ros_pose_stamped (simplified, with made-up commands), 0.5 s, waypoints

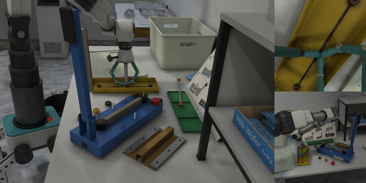R 374 -403 684, -2 -5 -100, 40 91 -5, 1, tips 0 -8 167, 6 4 167, -5 4 167. Base. Camera -184 -1440 1282, 46 76 -45, 87 -50 4
pose: {position: {x: 0.3742, y: -0.4027, z: 0.6837}, orientation: {x: -0.207, y: -0.978, z: 0.025, w: 0.004}}
gripper: {position: 0.0014}
thumb: {thumb_x: 0.0000, thumb_y: -0.0080, thumb_z: 0.1673}
index: {index_x: 0.0056, index_y: 0.0037, index_z: 0.1672}
middle: {middle_x: -0.0054, middle_y: 0.0036, middle_z: 0.1674}
base: {forward: 0.0000, left: 0.0000, turn_left: 0.000}

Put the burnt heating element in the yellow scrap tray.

pose: {position: {x: 0.3739, y: -0.4024, z: 0.6834}, orientation: {x: -0.207, y: -0.978, z: 0.025, w: 0.004}}
gripper: {position: 0.0110}
thumb: {thumb_x: 0.0000, thumb_y: -0.0134, thumb_z: 0.1671}
index: {index_x: 0.0111, index_y: 0.0066, index_z: 0.1674}
middle: {middle_x: -0.0108, middle_y: 0.0065, middle_z: 0.1676}
base: {forward: -0.0001, left: -0.0001, turn_left: 0.000}
